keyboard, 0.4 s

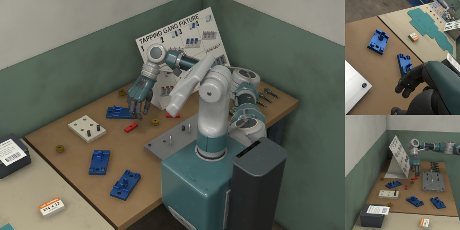R -114 1043 1315, -5 100 -6, -58 -8 -81, 22, tips 15 28 124, 24 65 125, 6 66 125, -10 40 66, -21 39 59. Base. Camera 1159, 0 62 78, 100 0 0

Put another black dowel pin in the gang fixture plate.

> a98 f3 w17 e15
